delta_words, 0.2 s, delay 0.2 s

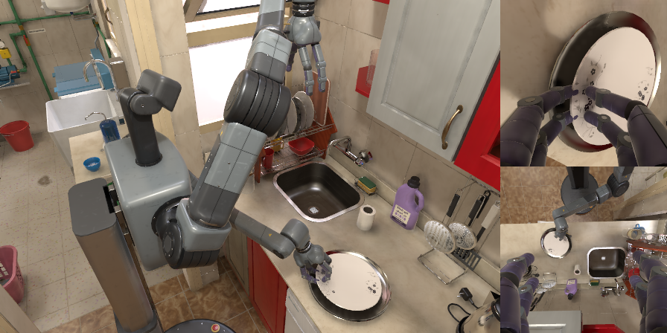R 137 402 954, 0 100 0, -46 0 89, 151, tips 22 -87 176, 22 87 176, -22 87 176, -22 -87 176. L 256 1146 775, 44 90 -5, 89 -44 -12, 8, tips 22 10 175, 22 -17 177, -22 -17 177, -22 10 174. Camera 1184, -1 61 79, 100 2 0

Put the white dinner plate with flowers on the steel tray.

R left 1 L left 2 down 1 tipaway 2 tipleft 15 open 24t500513501i500489498m500490498r500513501
